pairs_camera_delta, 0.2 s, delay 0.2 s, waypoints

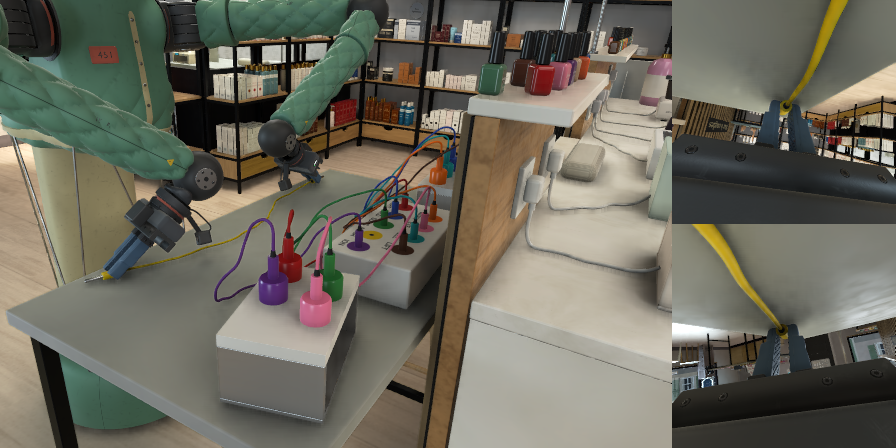R -369 74 840, -61 76 -22, 66 32 -68, 12. L -60 -125 1345, 37 35 86, -85 -24 47, 12. Camera 425, 4 -92 -39

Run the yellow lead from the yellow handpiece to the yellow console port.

R: position x=+4 y=-17 z=-6 rotation rx=+0.4 ry=+0.8 rz=+0.1 grip=-12 | L: position x=+5 y=-16 z=-9 rotation rx=+0.0 ry=-0.1 rz=+0.2 grip=-12
